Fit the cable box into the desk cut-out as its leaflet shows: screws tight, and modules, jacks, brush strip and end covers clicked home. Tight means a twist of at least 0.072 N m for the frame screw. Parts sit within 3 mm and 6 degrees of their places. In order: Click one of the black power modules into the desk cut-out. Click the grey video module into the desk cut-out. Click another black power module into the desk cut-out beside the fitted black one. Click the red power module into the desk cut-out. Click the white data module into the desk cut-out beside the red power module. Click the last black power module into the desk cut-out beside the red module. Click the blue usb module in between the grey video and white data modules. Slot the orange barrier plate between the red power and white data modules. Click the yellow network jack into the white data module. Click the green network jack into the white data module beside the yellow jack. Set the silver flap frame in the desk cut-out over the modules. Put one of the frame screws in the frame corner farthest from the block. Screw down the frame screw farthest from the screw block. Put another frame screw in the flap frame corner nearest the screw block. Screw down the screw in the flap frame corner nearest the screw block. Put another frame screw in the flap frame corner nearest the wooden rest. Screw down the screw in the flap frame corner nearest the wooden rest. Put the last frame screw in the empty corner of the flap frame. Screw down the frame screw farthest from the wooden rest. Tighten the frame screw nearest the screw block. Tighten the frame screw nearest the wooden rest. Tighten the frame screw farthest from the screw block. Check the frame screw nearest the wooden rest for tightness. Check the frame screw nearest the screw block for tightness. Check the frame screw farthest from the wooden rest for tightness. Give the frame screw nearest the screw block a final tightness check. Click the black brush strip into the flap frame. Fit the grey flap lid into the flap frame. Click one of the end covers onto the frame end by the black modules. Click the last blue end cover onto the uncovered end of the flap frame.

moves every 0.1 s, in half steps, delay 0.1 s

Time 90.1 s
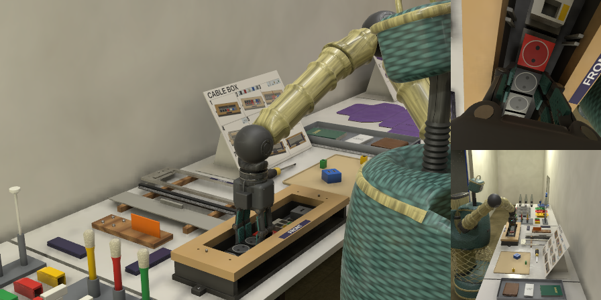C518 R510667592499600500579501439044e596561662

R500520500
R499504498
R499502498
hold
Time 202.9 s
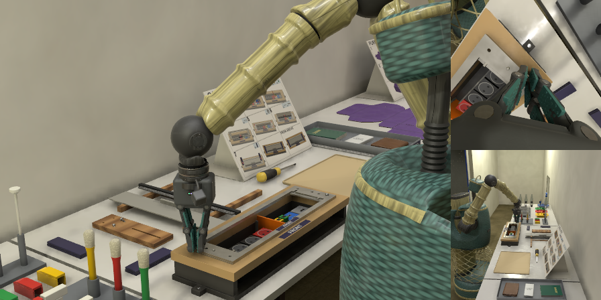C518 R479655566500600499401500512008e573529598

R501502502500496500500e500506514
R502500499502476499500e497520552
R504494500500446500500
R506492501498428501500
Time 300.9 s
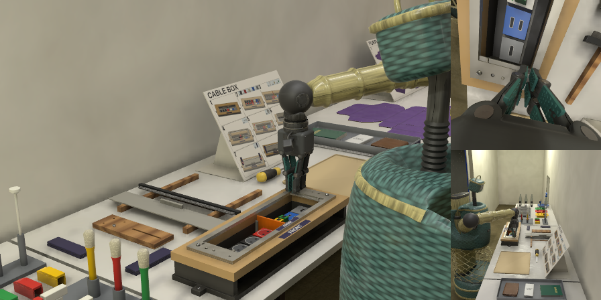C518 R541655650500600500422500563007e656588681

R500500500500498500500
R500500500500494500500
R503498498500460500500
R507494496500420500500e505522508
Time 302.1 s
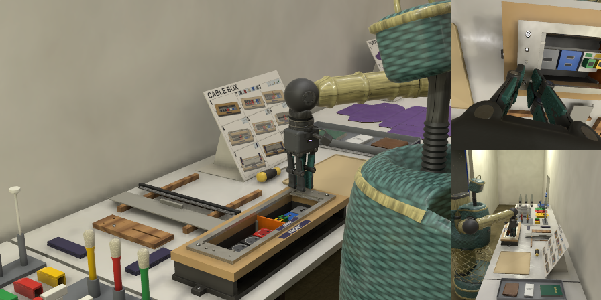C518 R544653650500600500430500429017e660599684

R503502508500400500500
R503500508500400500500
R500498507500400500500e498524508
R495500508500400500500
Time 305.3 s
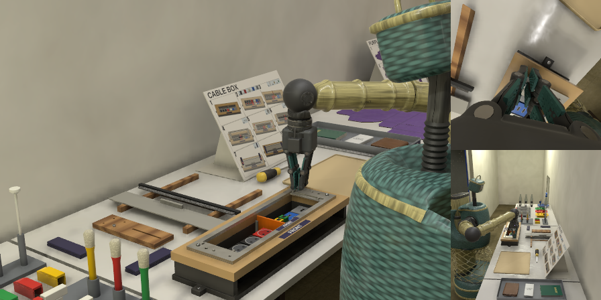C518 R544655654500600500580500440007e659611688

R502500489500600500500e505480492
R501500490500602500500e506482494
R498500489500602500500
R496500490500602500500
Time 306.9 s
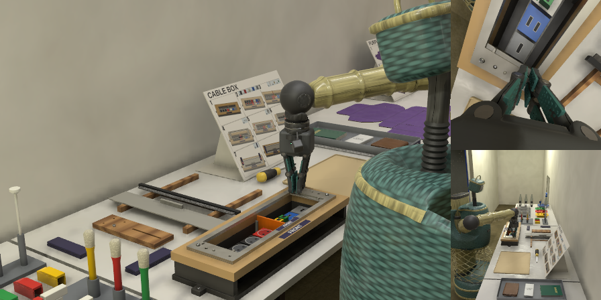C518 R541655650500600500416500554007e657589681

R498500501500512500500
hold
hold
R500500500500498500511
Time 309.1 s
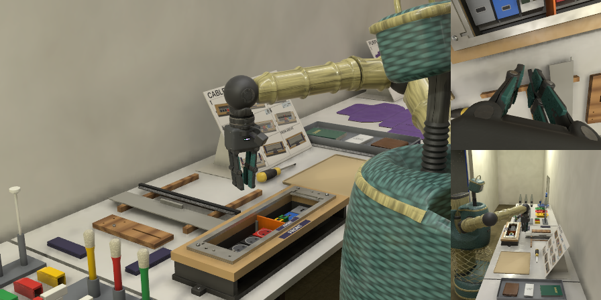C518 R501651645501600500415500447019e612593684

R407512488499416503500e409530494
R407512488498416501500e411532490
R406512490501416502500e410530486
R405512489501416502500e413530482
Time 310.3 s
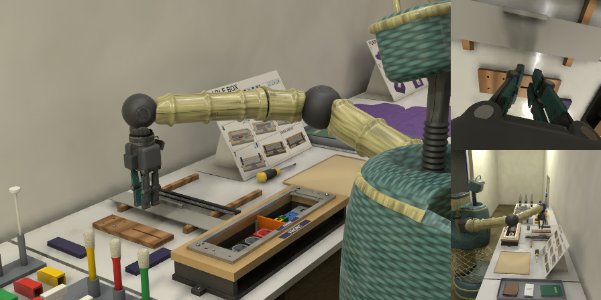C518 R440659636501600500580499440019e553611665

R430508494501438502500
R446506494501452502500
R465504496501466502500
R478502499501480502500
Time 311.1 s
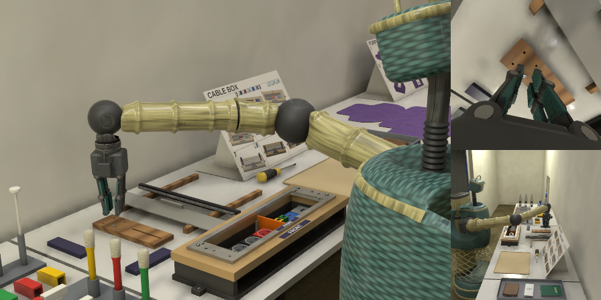C518 R424661634500600500599500487019e541615655

hold
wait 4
R501514502
R501530502e503524508
R501536502
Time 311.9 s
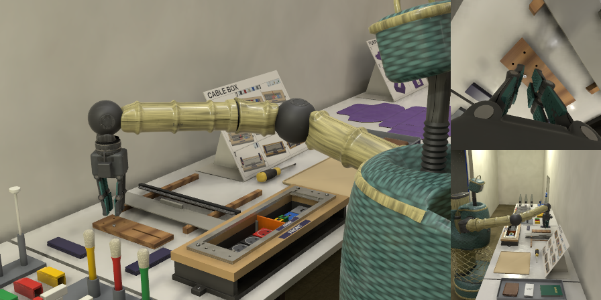C518 R424663634500600500599500486019e542617656

R500534500500502500500
R500522500
R502516499
R502510499
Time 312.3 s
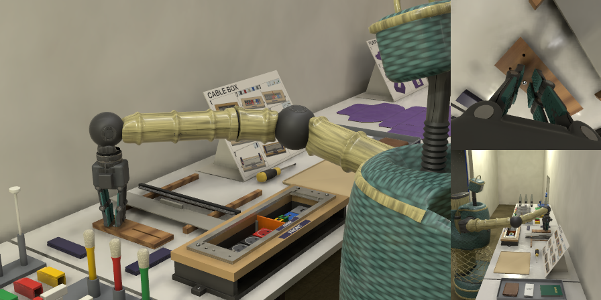C518 R424669635500600500599500485018e542620657

hold
R500502500500500500482
hold
hold
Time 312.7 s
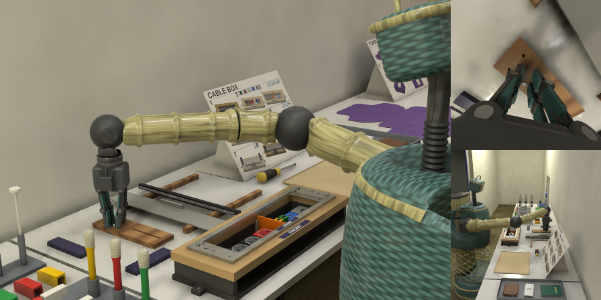C518 R424670635500600500599500485017e542620657

hold
hold
hold
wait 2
R500476500
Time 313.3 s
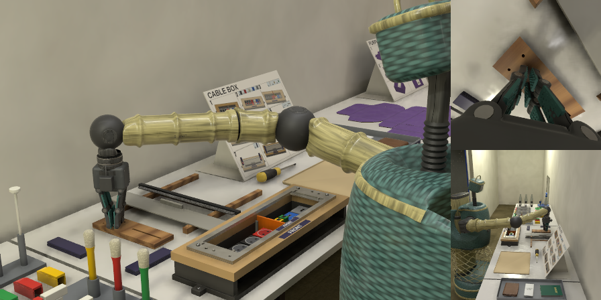C518 R424670635500600500599500485008e542620657

R501450497500498500500
R509426487500490500500
R520418476500480500500
R539432457500462500500
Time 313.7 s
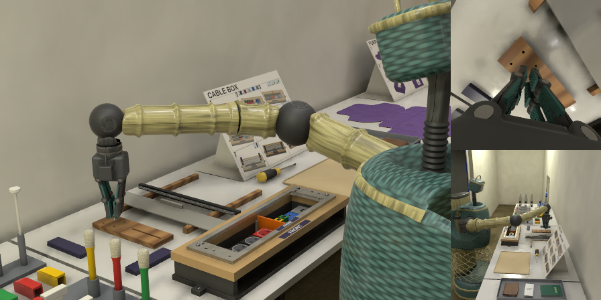C518 R425658633500600500600500491008e543613657

R554454440500446500500
R563474427499436498500
R569486421499432498500
R571492417499430498500e526506522
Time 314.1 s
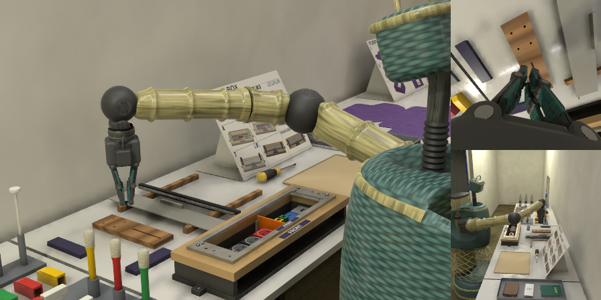C518 R437649619499600501595500533008e550609662

R572492419498430497500e518510517
R570494420498428497500
R569492419499428498500
R569492419499430498500e512484504
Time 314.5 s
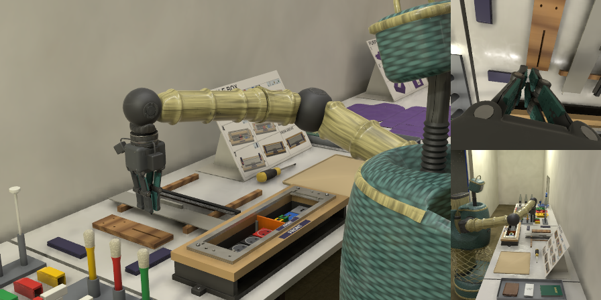C518 R453648601499600501564500577008e554610665

R569492419498430497500e513468499
R571494417498430497500e505480497
R571494417499430498500
R569492419499428498500
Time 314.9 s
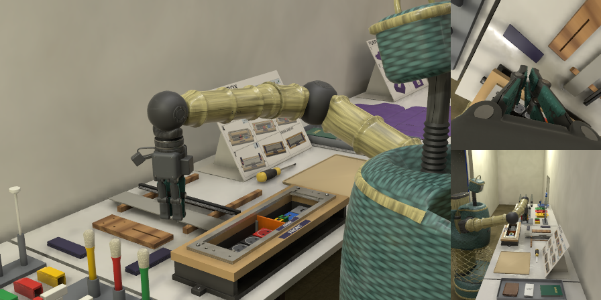C518 R467646586500600501522499597008e556605665

R569492419499428498500
R567494420499432498500
R563494424498436497500
R554498435498444497500e475518487
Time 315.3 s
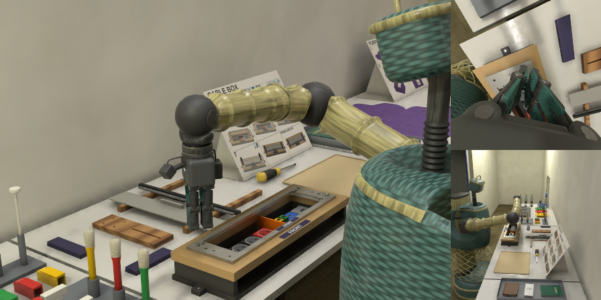C518 R484644566499600501464499593008e553606663

R543506449499456498500e476522489
R530520465499470498500
R518530477499480498500
R510530489
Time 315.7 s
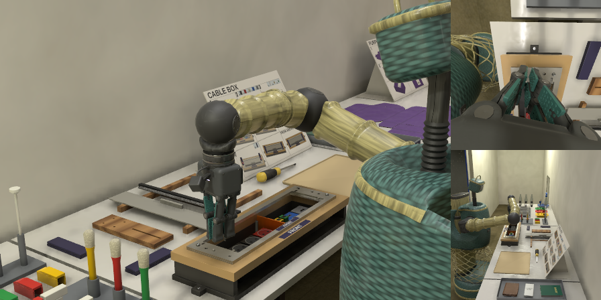C518 R493647556500600501438499579008e549611661

R502522496
R502510499500498500500
hold
R500500500
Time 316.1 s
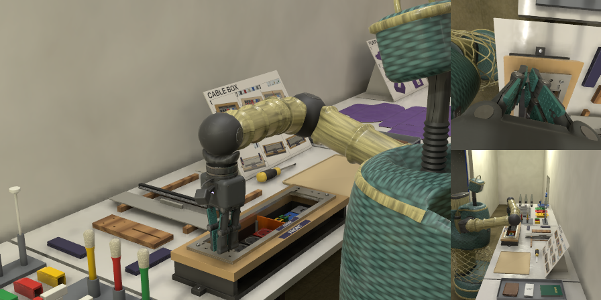C518 R494651556500600500436500577008e548612661

hold
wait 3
R501502497
R501504494
R501506494
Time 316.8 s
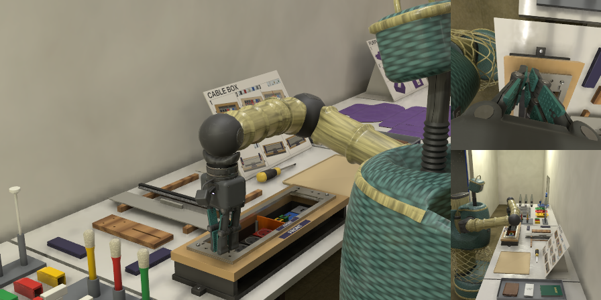C518 R494651555500600501436500576008e548613661

R501508497
R499508498
R500508500
R500506500
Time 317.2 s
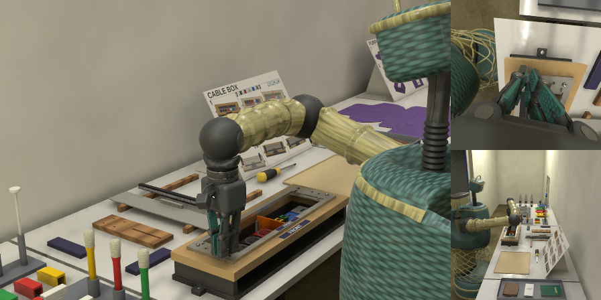C518 R494653555500600500436500576008e548613661

R500506500
R500508500
R500508500
R500506500
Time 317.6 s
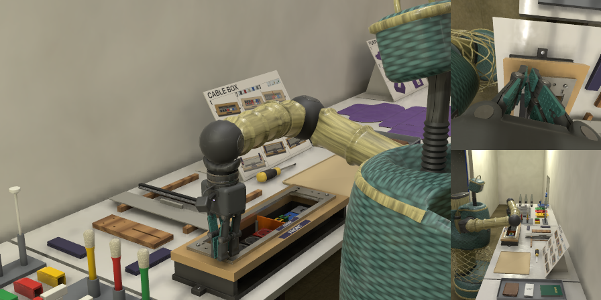C518 R494654555500600500436500576008e548614661

hold
hold
R499502503498546501500
R497502507500590500500
R496502509500604500500e517462501
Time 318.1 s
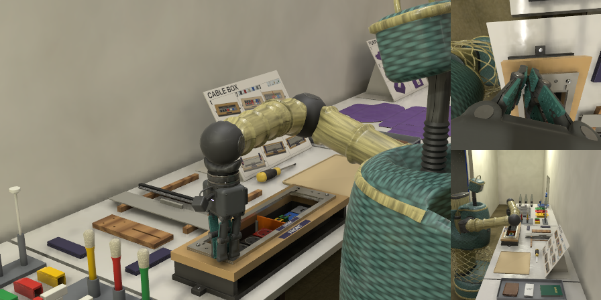C518 R494655555499600500456500590008e549613661

R496502509502606499500
R499502510501606502500
R501502509501606502500
R503502508503606501500
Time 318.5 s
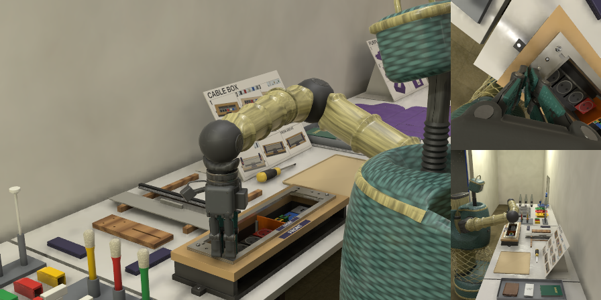C518 R494655558500600499543501590007e555600662

R506502506503606501500e523448495
R506502506503606501500
R507502503500606500500
R508502502503606501500
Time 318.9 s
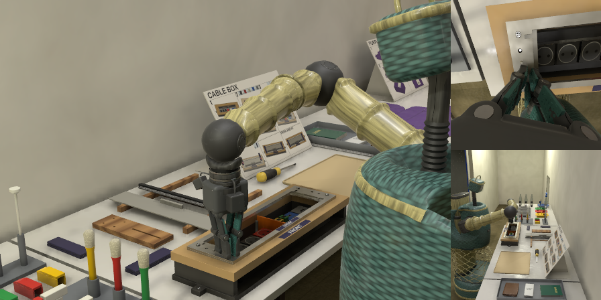C518 R495655559500600499595500532007e560589661

R509502499503606501500
R508502497502606499500
R507502496500606500500
R506502494500606500500
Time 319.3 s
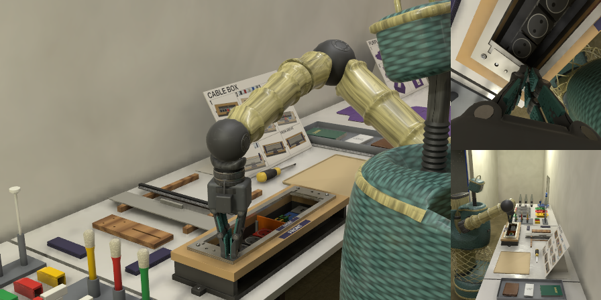C518 R498655559500600500588500453007e566574655

R505502492502606499500
R504502491503608501500e519432455
R501502490503610501500e520432449
R499502491500610500500e521428439
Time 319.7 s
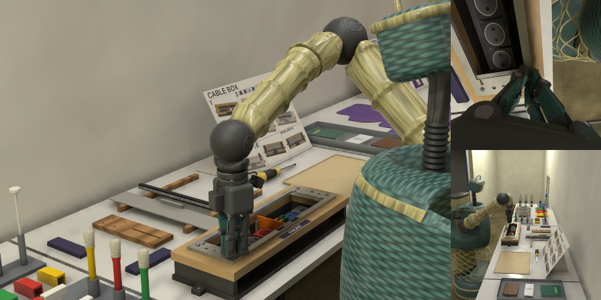C518 R499655557500600500526500403007e570559646

R496502490501612502500e520424431
R496502490503616501500e519422422
R492502491502616499500e518424413
R491502494503614501500
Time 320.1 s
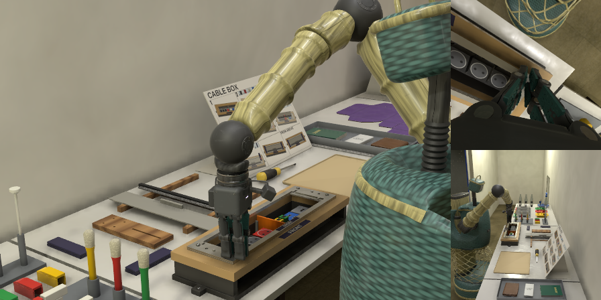C518 R499655555501600499443500418007e575543630

R490502495503616501500
R489502498503618501500
R490500499503592501500
R494500502503546501500
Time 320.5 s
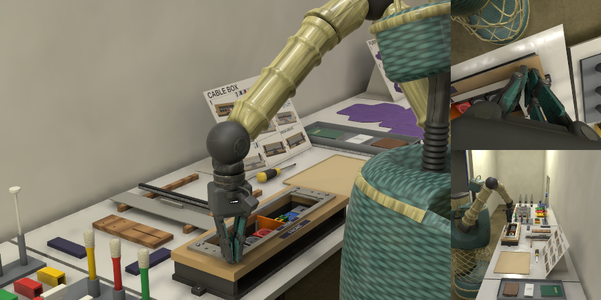C518 R497655553500600499401500486007e579530611

hold
hold
R500500500500500500500
hold
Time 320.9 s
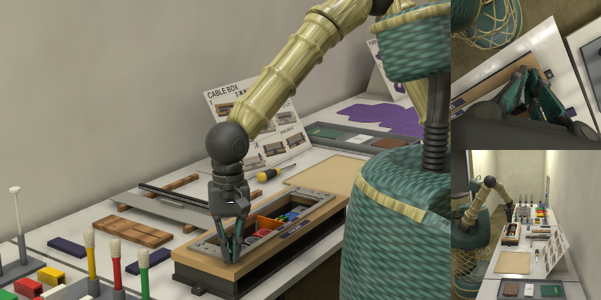C518 R497655553500600499400500492007e580529609

hold
hold
R500500500500496500510e498506511
R501500502502486499500e493514526
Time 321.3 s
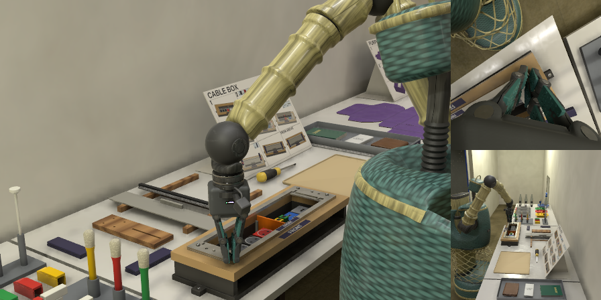C518 R497655553500600500400500491009e579530609

R504496502500448500500
R507490503498406501500
R509490506500388500500
R509496506500386500500
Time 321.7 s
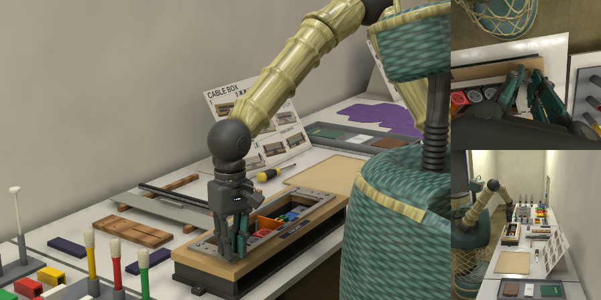C518 R498653555500600500423500436018e577540626

R506500506499386498500
R504500510499384498500
R501500509498386501500
R500502507500390500500
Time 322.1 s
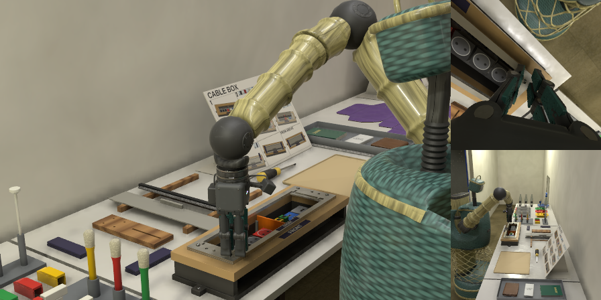C518 R499653556500600500500500400018e572557644

R498502508500390500500
R495502508499390498500
R495500508499392498500
R493500504500394500500
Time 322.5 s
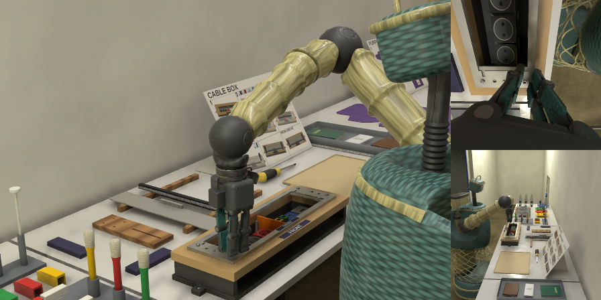C518 R498653558500600500574500433017e566573655

R490500504500396500500
R490502504500396500500
R491502501500396500500
R492500498500396500500
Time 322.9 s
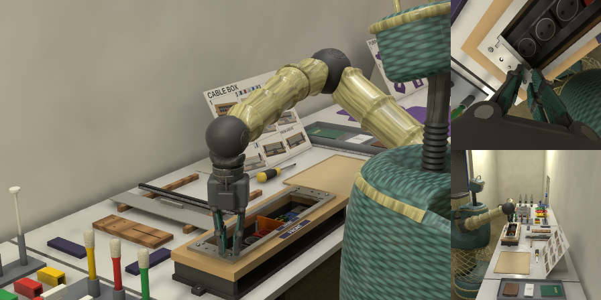C518 R496653559500600500600500507017e561587660

R490500495500396500500
R491502494499396498500
R493504493499394498500e470560505
R495504492500394500500e472558504
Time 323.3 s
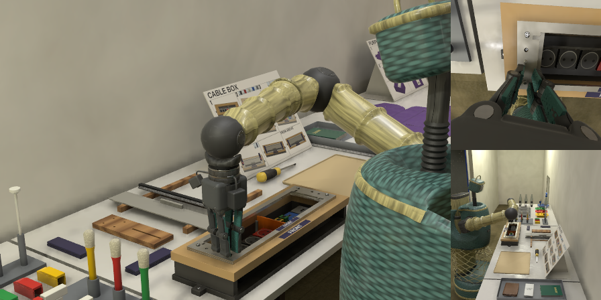C518 R494653558500600500564500577018e555599662

R495504492500396500500e474554500
R498504489500396500500
R498504489500396500500
R501504490500394500500
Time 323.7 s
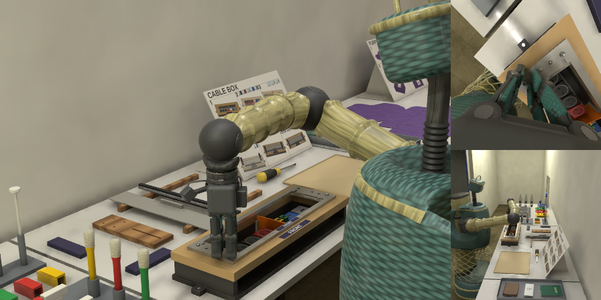C518 R494654556500600500499500600017e551608662

R504502491500396500500
R503502493500416500500e485538498
R502506496500458500500
R502508499
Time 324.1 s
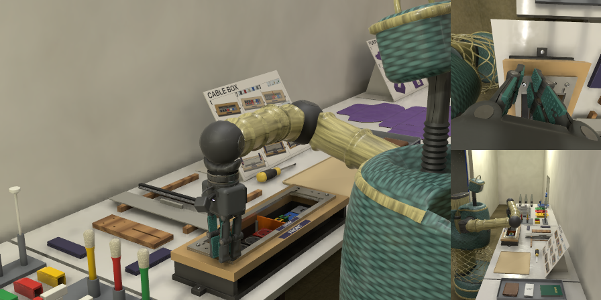C518 R494655555500600500437500577017e547617661

R500504500500500500500
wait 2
R500500500
R500498500500502500483
hold
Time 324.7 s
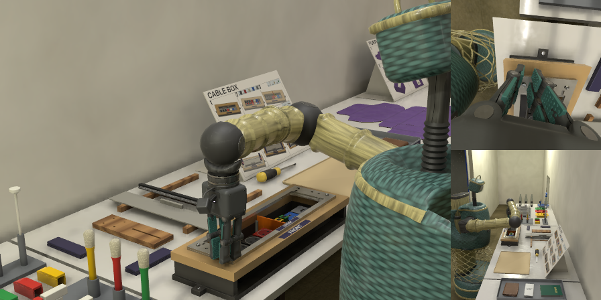C518 R494655555500600500436500577018e547618661

R500498500500510500500
R498500504500548500500
R497500507500586500500
R498500508500602500500e518458503
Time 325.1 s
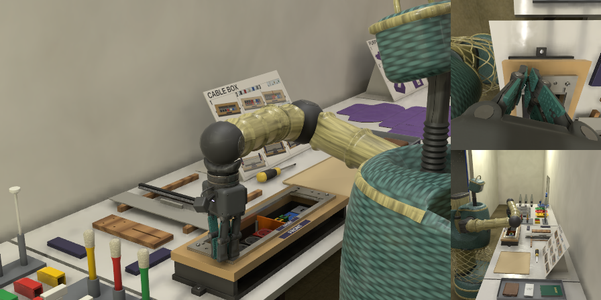C518 R494655555500600500457500590007e549613662

R501500509502606499500
R503500508502606499500e520456502
R504500507500604500500e523456502
R506500506500604500500e523452499
